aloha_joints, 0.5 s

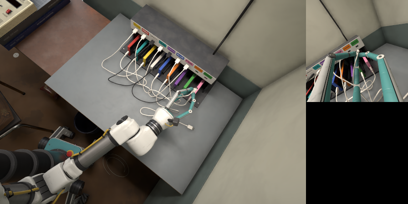R joints -9 -4 35 114 28 -22 126, 510 -572 148, 90 -42 -9, -28 -40 -87, 1, tips 0 -8 199, 3 8 199, -5 2 198. Torso joints 465. Base. Camera 180 -464 841, 32 3 -95, 33 -94 8
[-0.157, -0.071, 0.607, 1.994, 0.489, -0.380, 2.192, 0.01, 0.000, -0.008, 0.199, 0.003, 0.008, 0.199, -0.005, 0.002, 0.198, 0.465, 0.000, 0.000, 0.000]

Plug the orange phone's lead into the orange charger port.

[-0.120, -0.145, 0.624, 1.981, 0.259, -0.347, 2.035, 0.00, 0.000, 0.002, 0.196, -0.004, -0.002, 0.194, 0.005, -0.003, 0.194, 0.465, 0.000, 0.000, 0.000]
